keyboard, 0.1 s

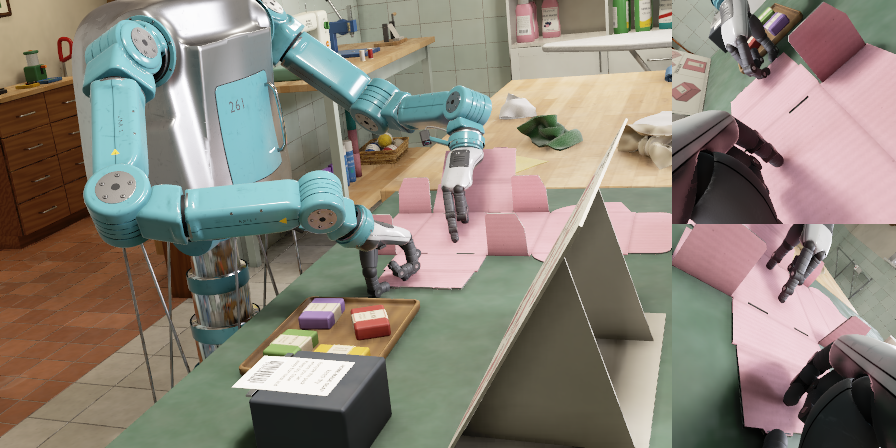R 33 503 1276, 11 99 9, 80 -14 59, 14, tips 17 26 106, 18 68 108, 6 43 74. L 161 486 1496, 0 100 -1, 29 1 96, 63, tips 14 8 124, 15 -97 125, 6 -43 73. Base. Camera 501, -4 29 96, 99 13 0

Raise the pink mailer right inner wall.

R> d1 L> x4
